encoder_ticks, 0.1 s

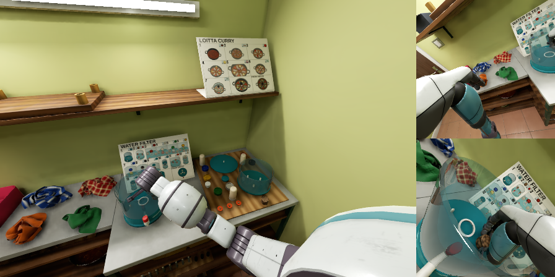R joints 36 13 -28 95 0 -83 20, 737 -107 81, 2 -20 -98, 100 8 0, 29, tips 22 31 153, 34 82 154, 9 81 154. L joints 22 64 -8 129 49 -81 38, 550 372 286, 0 0 -100, -100 0 0, 119, tips 21 13 152, 30 -130 154, 6 -130 154. Torso joints 558. Base. Head -33 31. Camera 118 -49 762, 72 -47 -52, -55 -84 0
2458,2191,1724,3132,2044,1109,2270,29,22,31,153,34,82,154,9,81,154,2295,2774,1958,3514,2611,1126,2483,119,21,13,152,30,-130,154,6,-130,154,558,0,0,2048,1671,2401

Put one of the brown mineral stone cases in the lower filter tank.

2458,2192,1724,3133,2047,1111,2267,28,22,31,153,34,82,154,9,81,154,2295,2774,1958,3514,2611,1126,2483,119,21,13,152,30,-130,154,6,-130,154,558,0,0,2048,1671,2401
